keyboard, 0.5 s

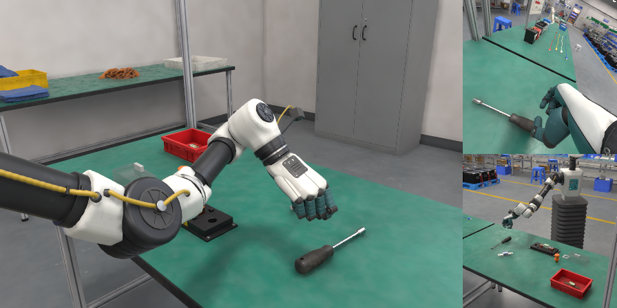R 147 395 689, 19 97 15, 63 0 -78, 8, tips 18 30 106, 18 64 108, 7 43 74, -10 40 66, -21 39 59. Base. Camera 513, -1 35 94, 100 4 0

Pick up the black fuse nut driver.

B -12 -15 1.6
